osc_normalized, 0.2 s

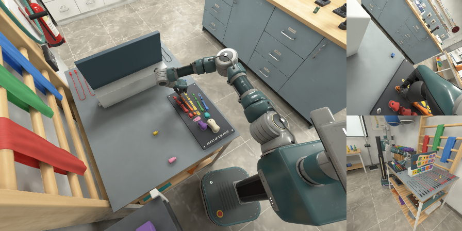R 290 -601 834, -6 15 -99, -92 -40 0, 0, tips 15 41 124, 17 50 125, 7 44 71, -10 40 63, -21 39 57. Base. Camera 427 19 1692, -7 -48 -88, -98 18 -2

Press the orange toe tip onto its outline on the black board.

[-0.001, 0.000, -0.017, 0.000, 0.000, 0.000, 1.00, 0.000, 0.000, 0.000, 0.001, -0.007, -0.001, 0.000, 0.000, 0.000, 0.000, 0.006, -0.002, -0.002, 0.007, -0.009, 0.000, 0.000, 0.000]
